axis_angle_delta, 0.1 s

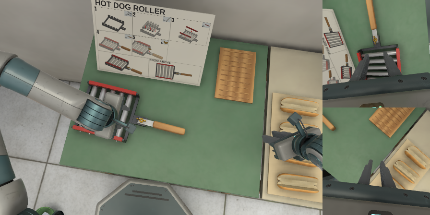R 432 -416 999, 30 17 -94, 50 -87 0, 24. L 444 77 981, 26 -11 -96, -95 16 -27, 46. Base. Camera 208 -88 1911, 29 4 -96, 13 -99 -1

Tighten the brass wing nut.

done
